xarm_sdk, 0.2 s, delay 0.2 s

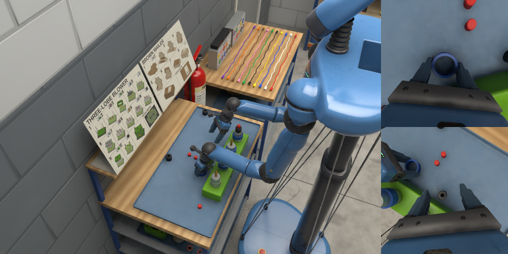R 493 -43 128, 32 28 -91, 67 -74 0, 72. L 495 125 21, 21 -11 -97, -45 -90 0, 58. Base. Camera 41 1214 1557, 30 -63 -71, -91 -41 -2
right.set_servo_cartesian([492.9, -42.5, 128.1, 179.8, -25.1, 42.0])
right.set_gripper_position(652)
left.set_servo_cartesian([495.1, 124.8, 21.3, 180.0, -13.9, -26.5])
left.set_gripper_position(529)
base.move(0.0, 0.0, 0.0)

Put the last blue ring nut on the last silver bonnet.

left.set_servo_cartesian([495.2, 124.7, 26.0, 180.0, -13.9, -26.5])
left.set_gripper_position(464)
base.move(-0.1, 0.1, 0.0)
